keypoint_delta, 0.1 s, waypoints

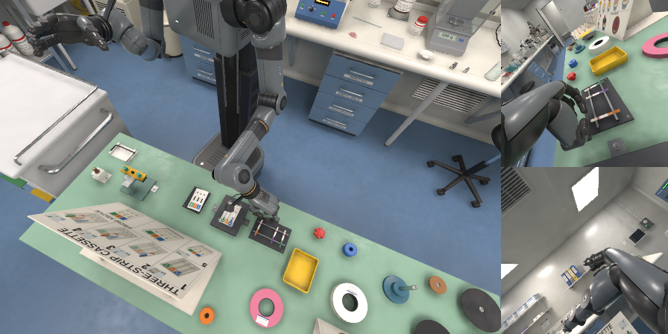R -374 321 489, 43 -11 -90, -85 -38 -36, 96, tips 17 -13 122, 29 106 124, 6 107 125, -18 107 121. L 86 801 258, 1 99 -12, -96 4 26, 1, tips 17 -34 107, 25 -59 109, 6 -44 75, -13 -41 66. Camera 825, 4 87 50, 100 -5 0

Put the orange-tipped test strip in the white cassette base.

R500500500 L500500500503500499495501501t500501500i500500500m500500499r500500500
